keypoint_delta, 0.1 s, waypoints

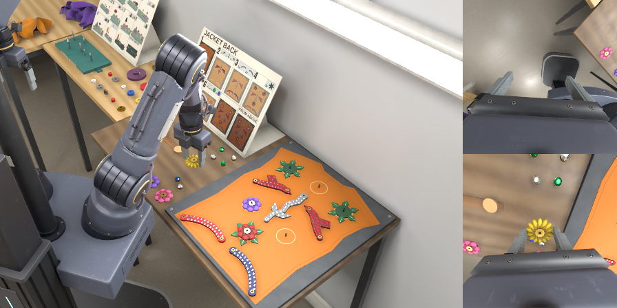R -118 1015 1085, 0 100 0, 81 0 -59, 54. L -668 827 1230, 0 100 0, 96 0 -29, 110. Base. Camera 1086, 0 68 74, 100 0 0

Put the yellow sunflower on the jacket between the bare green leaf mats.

R530500495508500494492500505 L500500500500500500500500500 B500499500
